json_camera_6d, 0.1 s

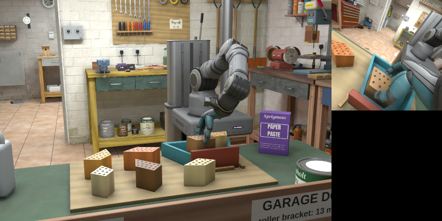R 120 89 1146, -28 95 11, -26 -19 95, 43, tips 13 11 104, 18 66 105, 3 67 105. Base. Camera 1286, -1 -98 -21
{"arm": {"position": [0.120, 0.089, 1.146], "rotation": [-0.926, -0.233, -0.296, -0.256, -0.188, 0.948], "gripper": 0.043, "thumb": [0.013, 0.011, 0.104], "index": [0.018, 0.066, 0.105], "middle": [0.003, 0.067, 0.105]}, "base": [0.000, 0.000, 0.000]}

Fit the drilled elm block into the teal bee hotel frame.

{"arm": {"position": [0.120, 0.096, 1.147], "rotation": [-0.926, -0.233, -0.296, -0.256, -0.187, 0.948], "gripper": 0.029, "thumb": [0.015, 0.033, 0.100], "index": [0.017, 0.053, 0.103], "middle": [0.003, 0.059, 0.103]}, "base": [0.000, 0.000, 0.000]}
